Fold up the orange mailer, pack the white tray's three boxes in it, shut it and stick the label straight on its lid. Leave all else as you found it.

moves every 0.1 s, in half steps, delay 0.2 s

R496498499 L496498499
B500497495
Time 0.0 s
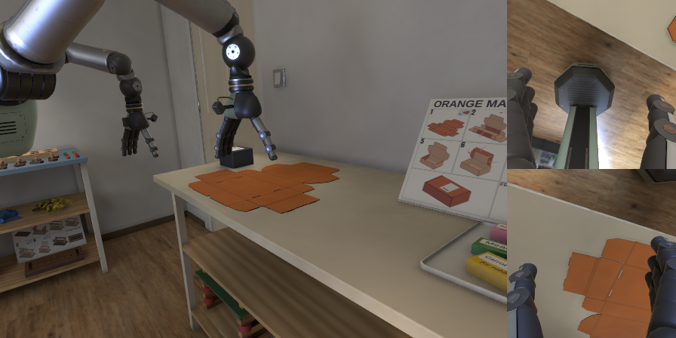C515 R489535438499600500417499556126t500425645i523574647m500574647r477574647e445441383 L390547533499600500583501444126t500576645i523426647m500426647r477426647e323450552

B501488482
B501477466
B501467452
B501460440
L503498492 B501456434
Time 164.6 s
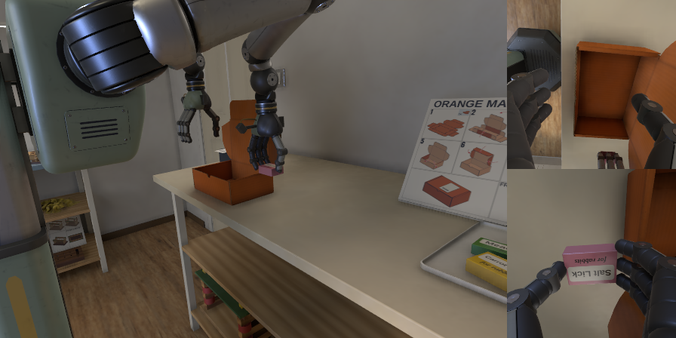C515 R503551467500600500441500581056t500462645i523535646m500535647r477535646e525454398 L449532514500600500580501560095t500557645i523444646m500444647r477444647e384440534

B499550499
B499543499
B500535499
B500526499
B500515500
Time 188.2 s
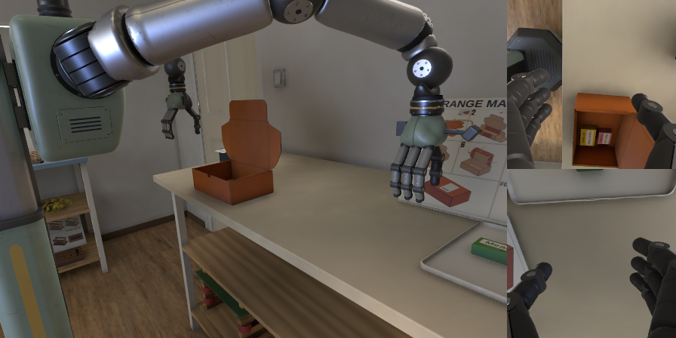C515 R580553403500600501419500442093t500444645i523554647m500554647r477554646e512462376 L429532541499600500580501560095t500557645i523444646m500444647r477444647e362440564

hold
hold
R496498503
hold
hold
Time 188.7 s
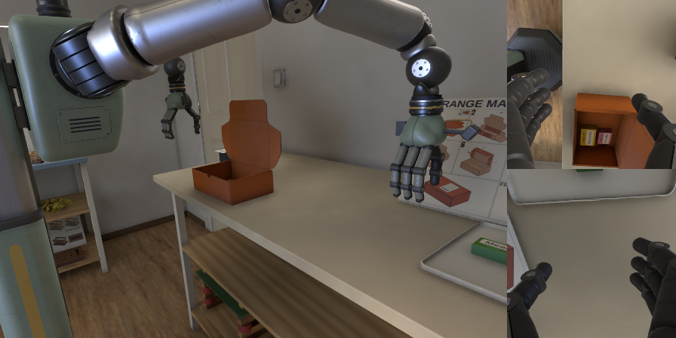C515 R580553403500600501419500442093t500444645i523554647m500554647r477554646e512462376 L429532541499600500580501560095t500557645i523444646m500444647r477444647e362440564

hold
B500497500
B500487500
B500474500
B499461501
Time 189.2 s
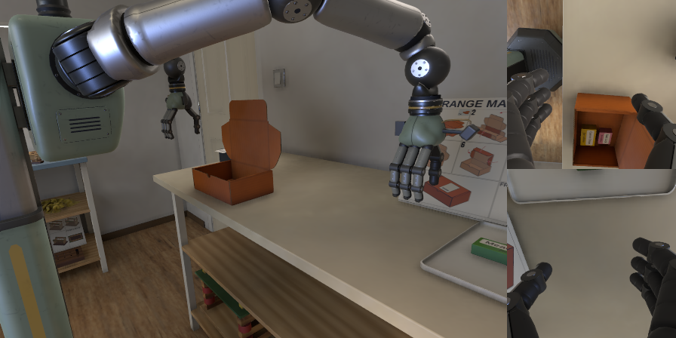C515 R580552403500600500419500442093t500444645i523554647m500554647r477554646e514462374 L429532540500600500580501560095t500557645i523444646m500444647r477444647e363440562

B499451501
B499445500
R499500496 B499443500
B499444500
B499449501
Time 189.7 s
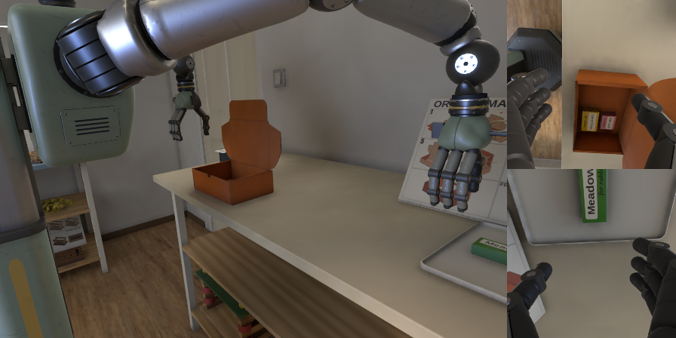C515 R593553385500600501419500442093t500444645i523554647m500554647r477554646e526462358 L442532522499600500580500560095t500557645i523444646m500444647r477444647e375440546

B499458501
R494494503498500500500 B500468500
B500480500
hold
hold
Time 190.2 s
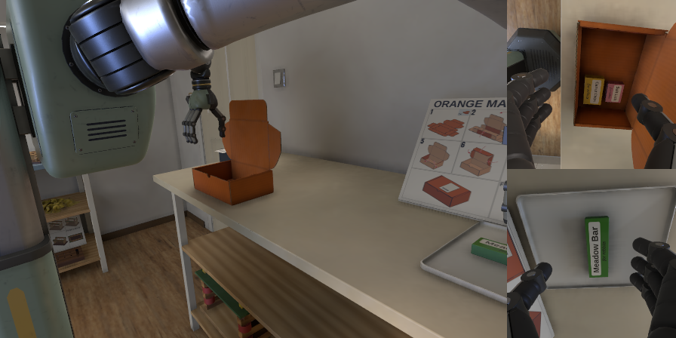C515 R609553364500600500419500442093t500444645i523554647m500554647r477554646e541461338 L458532501499600500579500561095t500557645i523444646m500444647r477444647e390440525

R494494503
hold
hold
hold
hold
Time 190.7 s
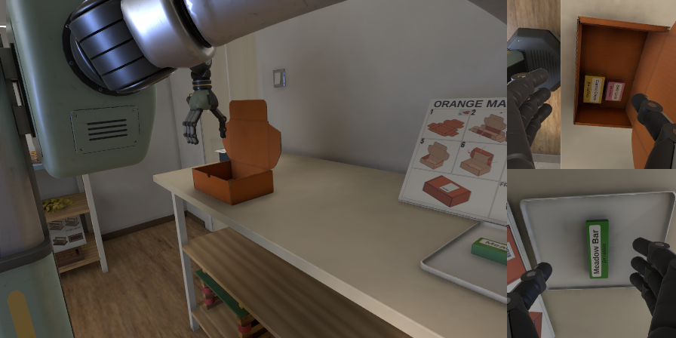C515 R609552364500600500419500441093t500444645i523554647m500554647r477554646e542461337 L457532501500600500579500561095t500557645i523444646m500444647r477444647e390440524

hold
hold
R476526513500502500500t500503500i500498500m500498500r500497500
R459556521t500506500i500495500m500494500r500494500e501532476
R463568517500502500500t500510500i500491500m500491500r500490500e503540480
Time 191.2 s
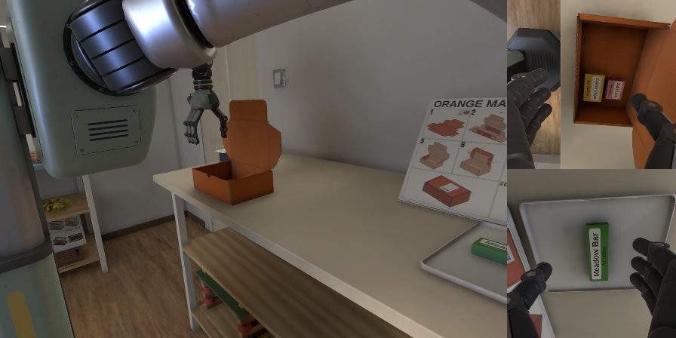C515 R610552364500600500419500442093t500444645i523554647m500554647r477554646e542462337 L458532501499600500579501561095t500557645i523444646m500444647r477444647e391440524

R474566513t500511500i500489500m500489500r500489500
R485560508500502498500i500488500m500489500r500488500
R494548503t500506500i500488500m500488500r500489500e505534507
R496526499t500505500i500495500m500495500r500495500e503526504
Rt500506500i500495500m500495500r500495500e501514504
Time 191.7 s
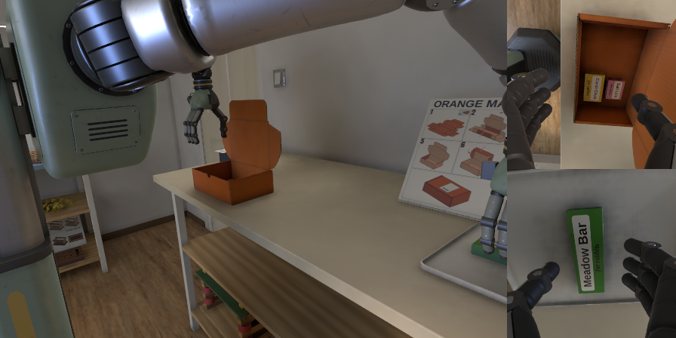C515 R602570368500600500418500443072t500454645i523543647m500543647r477542646e543470332 L458532501499600500579500561095t500557645i523444646m500444647r477444647e391440524

Rt500504500
R498498500t500505500
Rt500505500i500497500m500497500r500498500
Rt500505500i500495500m500495500r500495500
Rt500505500i500495500m500495500
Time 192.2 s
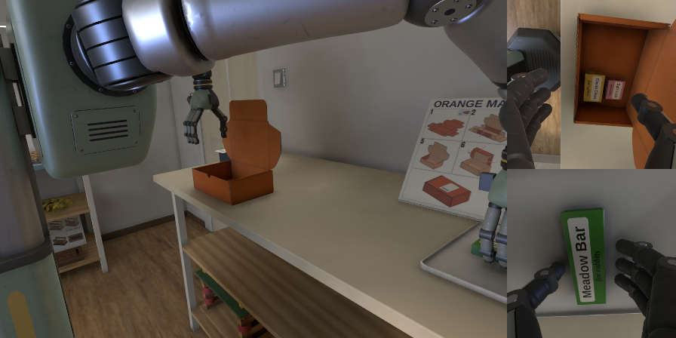C515 R602573368501600500418500443058t500460645i523535647m500535647r477535646e543473332 L458532501499600500579500561095t500557645i523444646m500444647r477444647e391440524

Rt500505500i500495500m500495500r500495500
Rt500505500i500495500m500495500r500495500
Rt500505500i500495500m500495500r500495500
Rt500505500i500494500m500495500r500495500
Rt500505500i500494500m500495500r500495500
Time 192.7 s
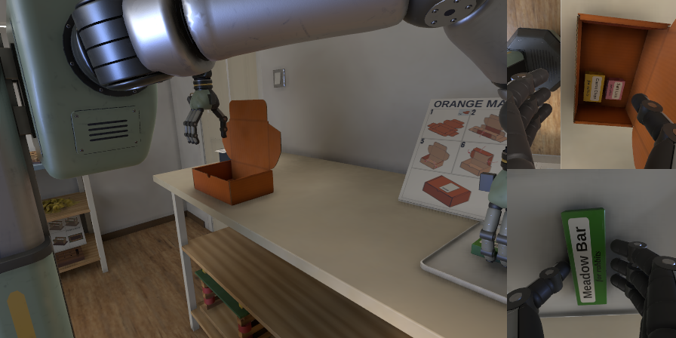C515 R602573368501600500418500443044t500467645i523529647m500529647r477528647e543473332 L458532501499600500579501561095t500557645i523444646m500444647r477444647e391440524

Rt500505500i500494500m500495500r500495500
Rt500500499i500499500m500494500r500499500
Rt500504499i500498499m500499499
Rt500507498i500497499m500498499r500498499
Rt500511498i500496499m500497499r500496499
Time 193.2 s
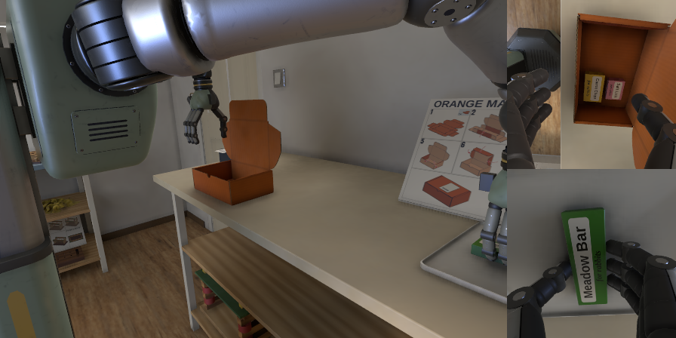C515 R602573368501600500418500443037t500469645i523524647m500524647r477524647e543473332 L458532501499600500579501561095t500557645i523444646m500444647r477444647e391440524

Ri500496499m500496499
Ri500495499r500495499
Rm500495499
hold
hold
hold
R496496499
hold
R498496498
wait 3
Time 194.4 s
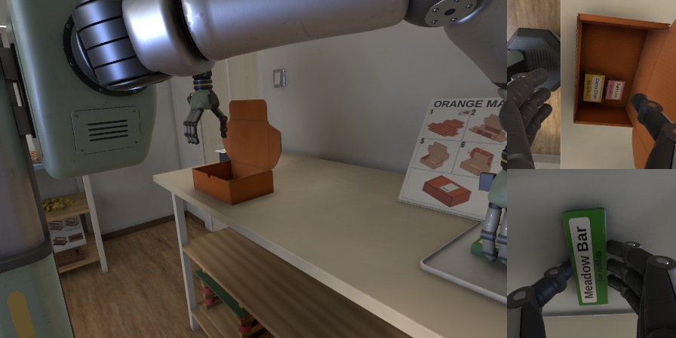C515 R602573368501600500418500443036t500471645i523524647m500524647r477524647e543473332 L458532501499600500579501561095t500557645i523444646m500444647r477444647e391440524

R494458503
R489422507
R474412517500502500500
R456424528500506502500
R441446549500514500500
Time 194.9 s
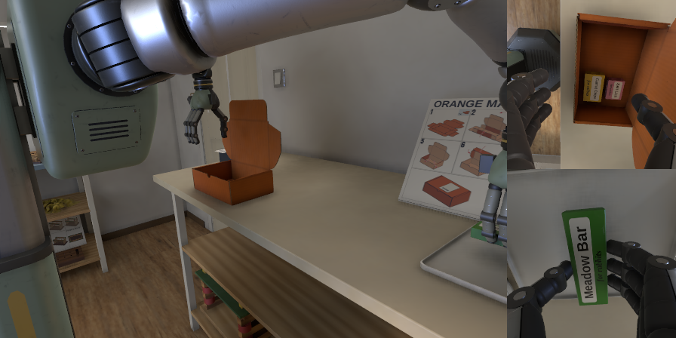C515 R601563369501600500418501443036t500471645i523524647m500524647r477524647e542470330 L458532501499600500579501561095t500557645i523444646m500444647r477444647e391440524

R427470565500524500500
R424488572500530500500e500484512
R423494574502532502500e503476525
R421494576502534502500
R419496576502534500500e507488537
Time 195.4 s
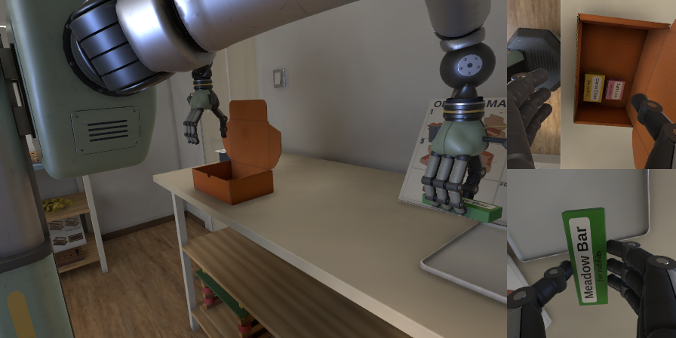C515 R583553384501600500408501460036t500471645i523524647m500524647r477524647e540464327 L458532501499600500579501561095t500557645i523444646m500444647r477444647e391440524

R421496574502534500500e506480545
R424496572502534500500e507486551
R421496576502534500500e509496554
R421496574502534502500e506488563
R421494576502534502500e501476569
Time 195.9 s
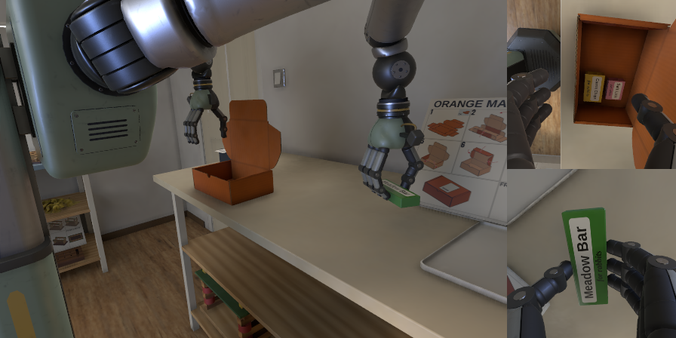C515 R562553405501600500400501491036t500471645i523524647m500524647r477524647e542459336 L458532501499600500579501561095t500557645i523444646m500444647r477444647e391440524

R421494574502534500500e499480570
R419496574502534500500
R419496574502534502500
R421496574502534502500e491492582
R421496574502534500500e482480588
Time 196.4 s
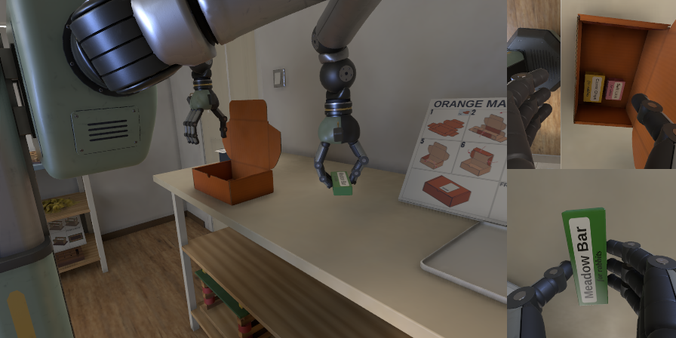C515 R541552425501600500403501523036t500471645i523524647m500524647r477524647e542455354 L458532501499600500579501561095t500557645i523444646m500444647r477444647e391440524

R422496572500534500500e480488586
R421494574502534502500e478502586
R421496574502534502500e477508584
R422496572502534500500e470506585
R422496572502534500500e456488587
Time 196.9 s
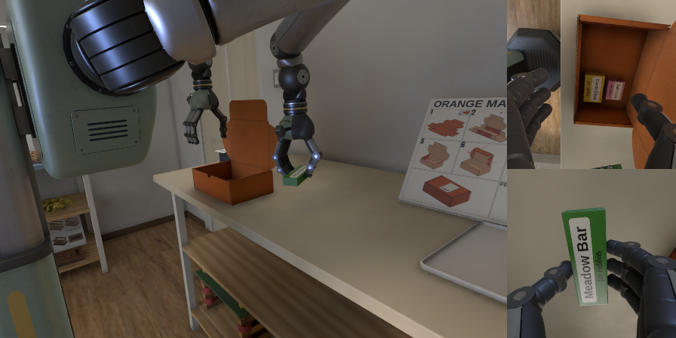C515 R520551446500600500415500553036t500471645i523524647m500524647r477524647e538453377 L458532501499600500579501561095t500557645i523444646m500444647r477444647e391440524

R422496572502534502500e450490584
R422494572500534502500
R427496565500532500500
R456498539502520500500
hold
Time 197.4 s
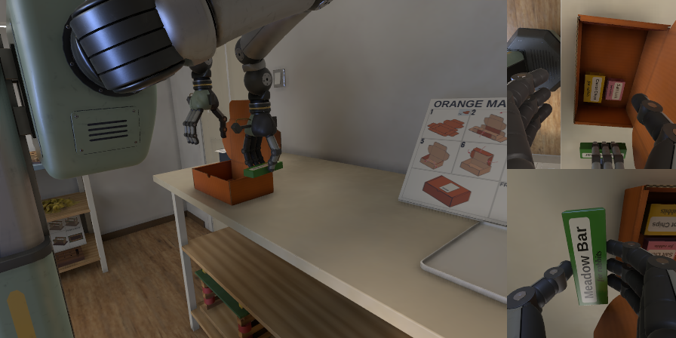C515 R499550466500600499436501577036t500471645i523524647m500524647r477524647e526452400 L458532501499600500579501561095t500557645i523444646m500444647r477444647e391440524

hold
hold
hold
hold
hold
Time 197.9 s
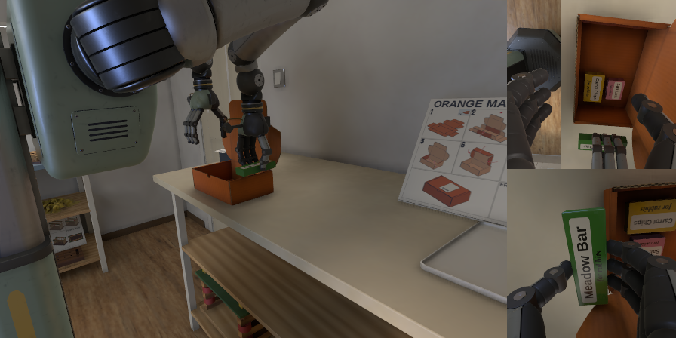C515 R496550469500600500441500581036t500471645i523524647m500524647r477524647e523454405 L458532501499600500579501561095t500557645i523444646m500444647r477444647e391440524

hold
R503498496
hold
hold
hold
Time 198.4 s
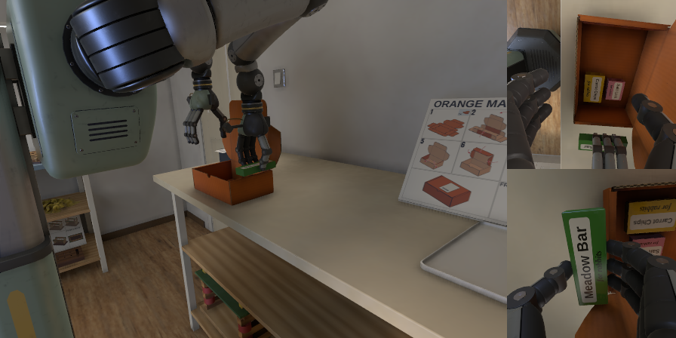C515 R496550470500600500441500580036t500471645i523524647m500524647r477524647e523454405 L458532501500600500579501561095t500557645i523444646m500444647r477444647e391440524

B500503500
B500512499
B501524499
B501537498
B502546498
B502553498
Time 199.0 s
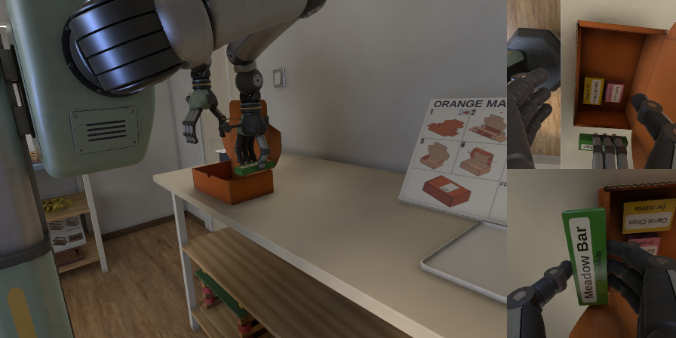C515 R494550472499600501441499581036t500471645i523524647m500524647r477524647e520454409 L456532504499600500580500561095t500557645i523444646m500444647r477444647e388440528

B502557498
B502557497
R499498496 B502553498
B501547498
B501538498
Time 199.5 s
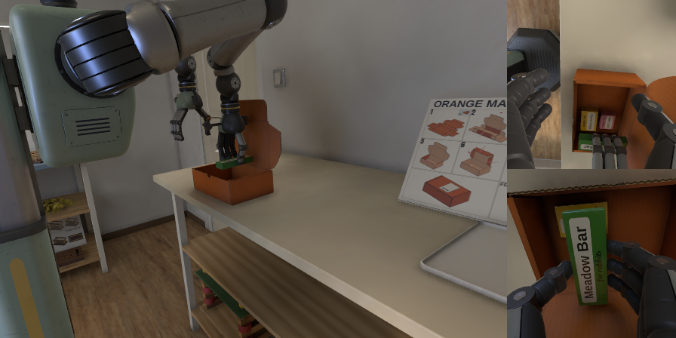C515 R477550497500600500442500581036t500471645i523524647m500524647r477524647e504454432 L439532528500600500580501560095t500557645i523444646m500444647r477444647e373440551

B501527499
B500515500
hold
hold
hold
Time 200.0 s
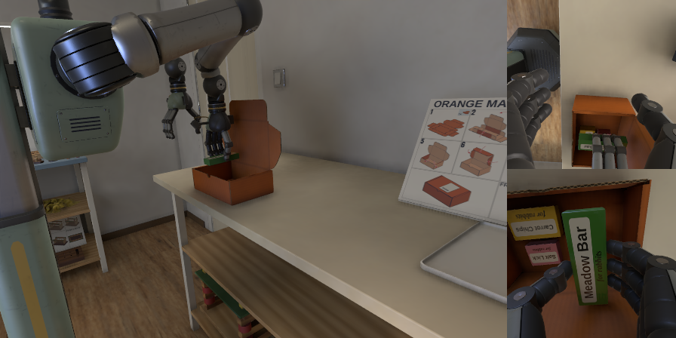C515 R466551512500600500442500581036t500471645i523524647m500524647r477524647e493454446 L429532544500600500580501559095t500557645i523444646m500444647r477444647e363440567

hold
hold
hold
hold
hold
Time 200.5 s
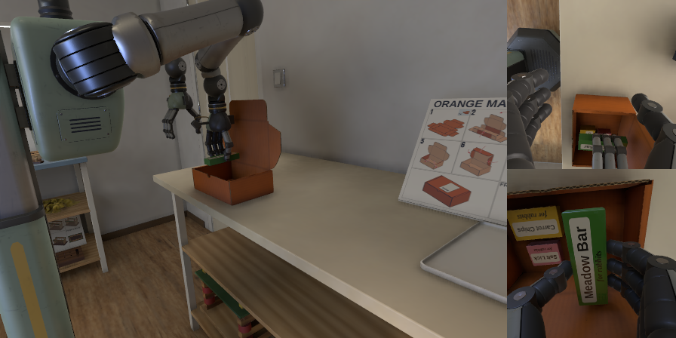C515 R467551511500600500442500581036t500471645i523524647m500524647r477524647e493454446 L429532543500600500580501560095t500557645i523444646m500444647r477444647e363440567

hold
hold
R501536494500498500500
R503574492500496500500
R503584492
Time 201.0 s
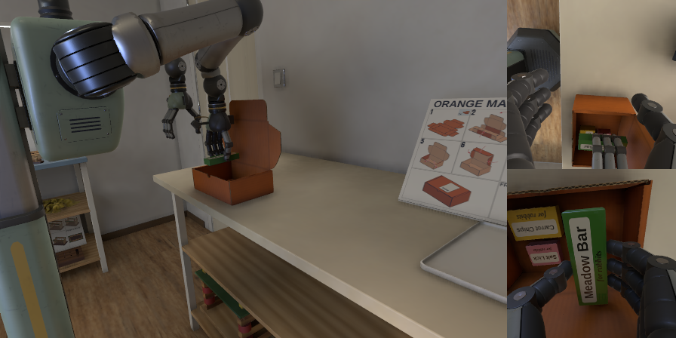C515 R467550511500600500442500581036t500471645i523524647m500524647r477524647e493454446 L429532543499600500580500559095t500557645i523444646m500444647r477444647e363440567

R503574494
R501562496
R498548498e496528512
R498526498
hold
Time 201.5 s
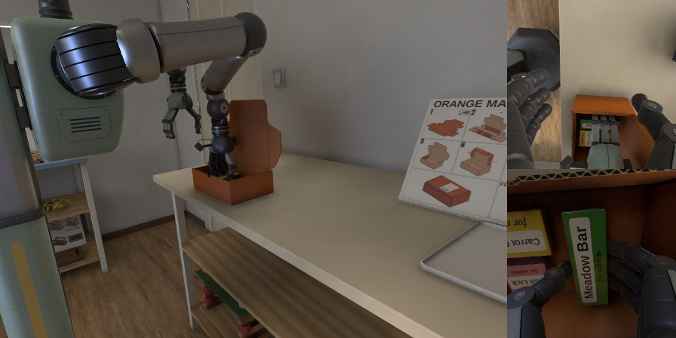C515 R468570510499600500440500580036t500471645i523524647m500524647r477524647e494467449 L429532543499600500580501559095t500557645i523444646m500444647r477444647e363440567

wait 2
Rt500504499i500497499m500497499r500498499
Rt500499500i500499500m500499500r500499500
Ri500501500m500501500r500501500
Rt500499500i500501500m500501500
Ri500502500m500502500r500501500
Rt500499500r500502500
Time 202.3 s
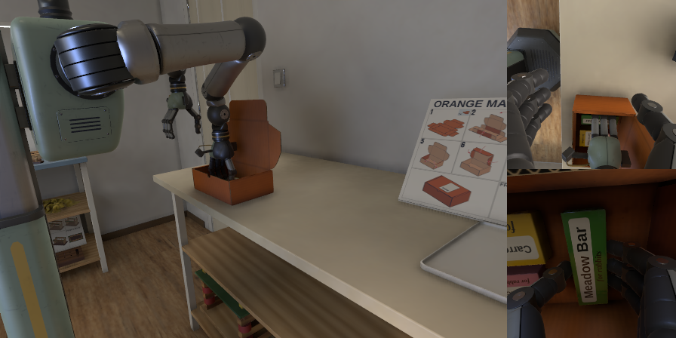C515 R468574510500600500440500580039t500469645i523526647m500526647r477526647e494468450 L429532543499600500580501559095t500557645i523444646m500444647r477444647e363440567

Rt500495500i500505500m500505500r500505500
Rt500494500i500507500m500506500r500506500
Rt500496500i500506500
Rt500499500i500503500
Rt500501500
hold
R498472498
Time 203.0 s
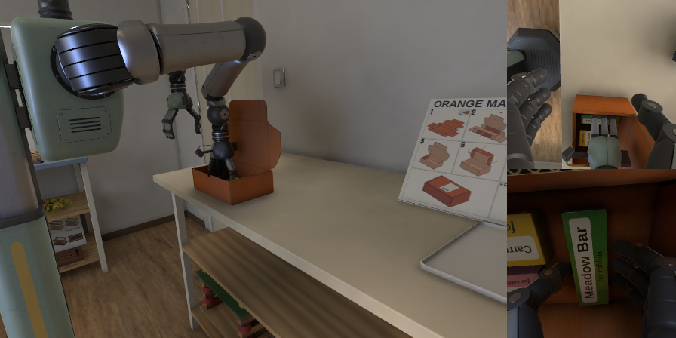C515 R468574510500600500440500580049t500465645i523532647m500532647r477532647e494468450 L429532543500600500580501559095t500557645i523444646m500444647r477444647e363440567

R499428496
R501400490
R502396482e502434472
R510416473500490500500
R519450462498476500500
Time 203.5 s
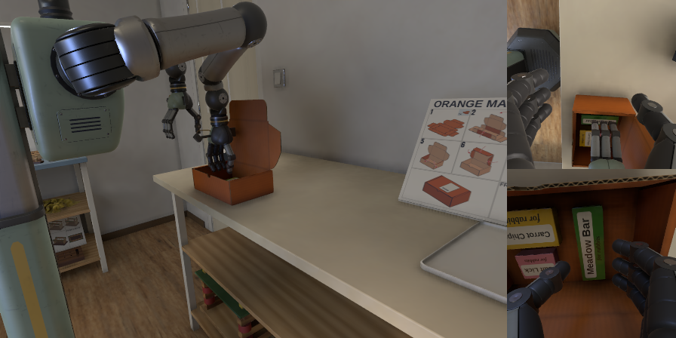C515 R468558509500600501440499580049t500466645i523532647m500532647r477532647e495461447 L429532543500600500580501559095t500557645i523444646m500444647r477444647e363440567

R526474457498466500500
R528482459500462500500
R528482459500462500500
R528482457500464498500
R528480457500464498500
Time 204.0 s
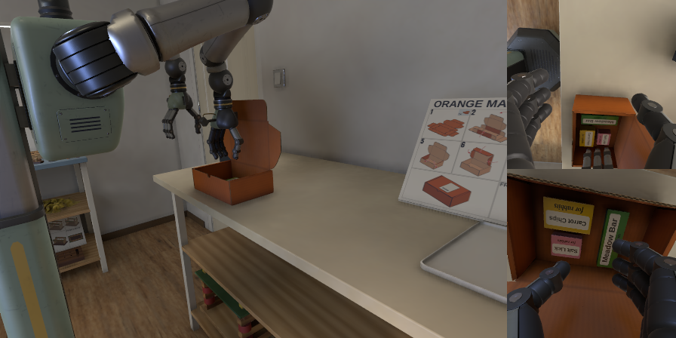C515 R474547499500600500421499562049t500466645i523532647m500532647r477532647e498450436 L429532543499600500580501559095t500557645i523444646m500444647r477444647e363440567

R528480457498462500500
R528480457498462500500
R526482459500464500500e506480458
R526482459500464500500
R526480457500464500500
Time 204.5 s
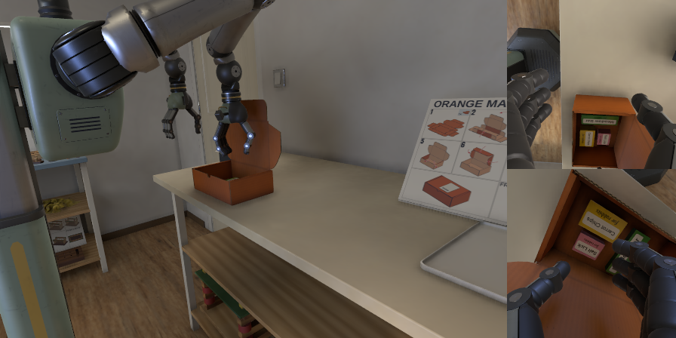C515 R481542488500600500405500530049t500466645i523532647m500532647r477532647e502445423 L429532543500600500580501559095t500557645i523444646m500444647r477444647e363440567

R528480457500462500500
R528480459500462498500
R528480459498464498500
R526480459498464500500
R526482457500462500500
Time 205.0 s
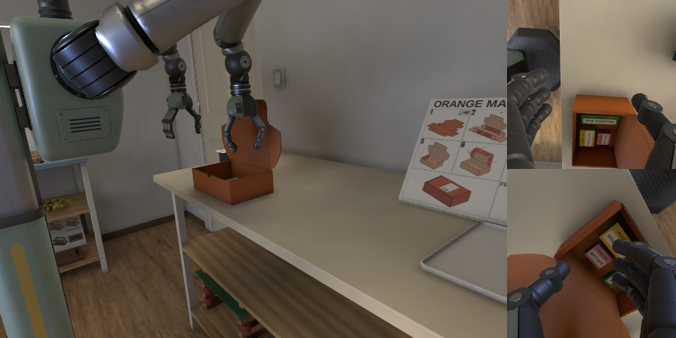C515 R489537477500600501400500495049t500466645i523532647m500532647r477532647e504440410 L429532543499600500580501559095t500557645i523444646m500444647r477444647e363440567

R528482457500462498500e496486457
R528480457498464498500
R526480459498464500500
R526482459500464500500
R528480459500462500500
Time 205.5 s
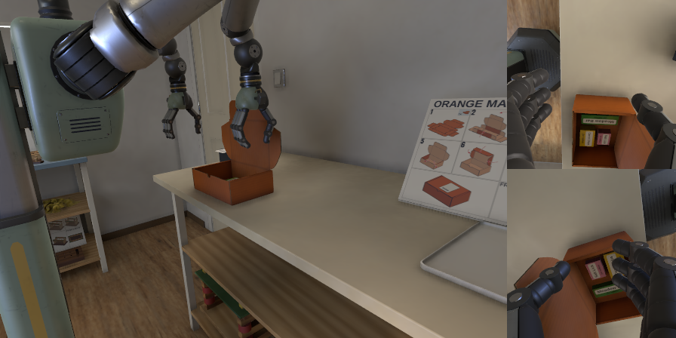C515 R496532466500600500408500461049t500466645i523532647m500532647r477532647e503437397 L429532543499600500580501559095t500557645i523444646m500444647r477444647e363441567

R520484468500470500500
R508492485
R499498496
hold
hold
